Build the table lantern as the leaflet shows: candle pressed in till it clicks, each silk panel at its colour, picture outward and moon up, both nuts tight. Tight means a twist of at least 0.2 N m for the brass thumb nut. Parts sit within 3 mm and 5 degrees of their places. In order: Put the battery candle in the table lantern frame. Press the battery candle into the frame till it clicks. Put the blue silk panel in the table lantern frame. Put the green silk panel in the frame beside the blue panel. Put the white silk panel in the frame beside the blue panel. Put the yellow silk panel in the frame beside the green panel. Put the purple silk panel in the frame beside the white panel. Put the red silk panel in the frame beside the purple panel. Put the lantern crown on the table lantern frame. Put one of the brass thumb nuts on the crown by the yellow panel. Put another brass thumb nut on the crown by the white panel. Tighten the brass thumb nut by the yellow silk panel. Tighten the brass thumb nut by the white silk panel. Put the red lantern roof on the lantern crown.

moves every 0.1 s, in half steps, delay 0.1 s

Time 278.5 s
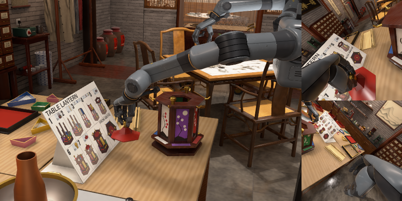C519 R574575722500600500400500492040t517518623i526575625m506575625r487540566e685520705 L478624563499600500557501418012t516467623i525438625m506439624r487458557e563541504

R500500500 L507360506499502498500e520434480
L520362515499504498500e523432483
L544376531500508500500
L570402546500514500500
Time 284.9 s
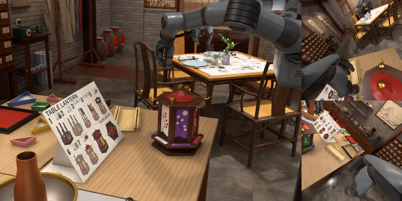C519 R574575722500600500400500492040t517518623i526575625m506575625r487540566e685520705 L518582606500600500525500403041t516482624i526424625m506425624r487460566e566519507

hold
hold
hold
hold
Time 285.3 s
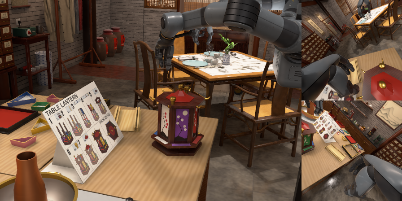C519 R574575722500600500400500492040t517518623i526575625m506575625r487540566e685520705 L518582606500600500525500403041t516482624i526424625m506425624r487460566e567519507

hold
hold
hold
hold
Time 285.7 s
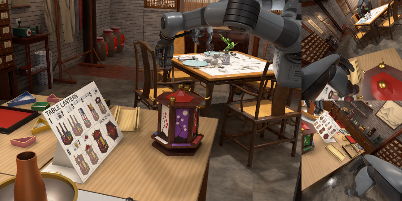C519 R574575722500600500400500492040t517518623i526575625m506575625r487540566e685520705 L518582606500600500525500403041t516482624i526424625m506425624r487460566e567519507

hold
hold
hold
hold
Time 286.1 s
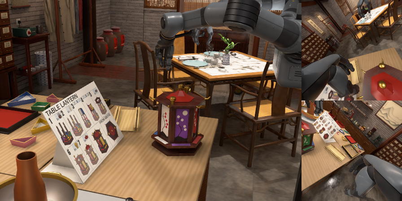C519 R574575722500600500400500492040t517518623i526575625m506575625r487540566e685520705 L518582606500600500525500403041t516482624i526424625m506425624r487460566e567519507

done
